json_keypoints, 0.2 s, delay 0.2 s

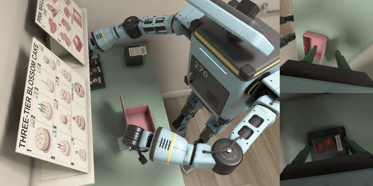R 462 -660 27, -8 -33 -94, -97 23 0, 110. L 531 69 233, -7 -24 -97, 96 -27 0, 60. Base. Camera 687 413 1184, -28 -49 -83, -87 50 0
{"right": {"points": [471.9, -620.5, 139.9, 525.5, -674.7, 26.8, 399.2, -644.8, 27.1]}, "left": {"points": [539.8, 97.9, 349.2, 569.5, 57.7, 233.0, 492.3, 79.5, 233.4]}, "base": [0.0, 0.0, 0.000]}

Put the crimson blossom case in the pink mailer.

{"right": {"points": [471.9, -620.7, 140.0, 522.3, -674.2, 26.9, 402.2, -645.8, 27.2]}, "left": {"points": [539.9, 98.1, 348.7, 569.6, 57.8, 232.5, 492.3, 79.6, 232.9]}}
